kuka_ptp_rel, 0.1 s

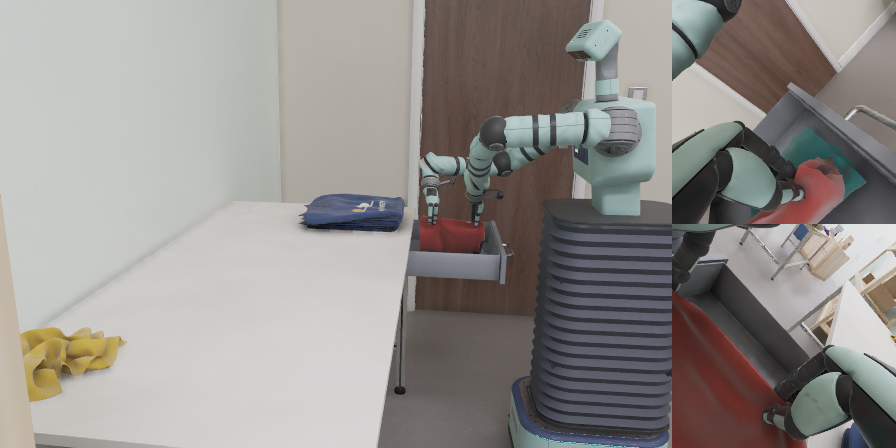R joints 49 32 -32 74 105 -93 -32, 528 -130 828, 0 -4 -100, 2 100 -4, 0, tips 14 30 104, 18 42 105, 3 42 106. L joints 96 18 -109 90 94 -17 4, 382 -129 828, 0 -4 -100, 1 100 -4, 0, tips 12 -30 105, 18 -41 105, 3 -40 106. Torso joints 255. Base. Camera 555 1966 1359, 14 -96 -25, -99 -15 0

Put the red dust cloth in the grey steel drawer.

R: PTP_REL {A1 0.12, A2 -1.31, A3 -0.47, A4 -1.18, A5 -1.24, A6 1.05, A7 -0.59}
L: PTP_REL {A1 -0.98, A2 0.75, A3 -0.83, A4 0.37, A5 -2.08, A6 1.32, A7 0.09}
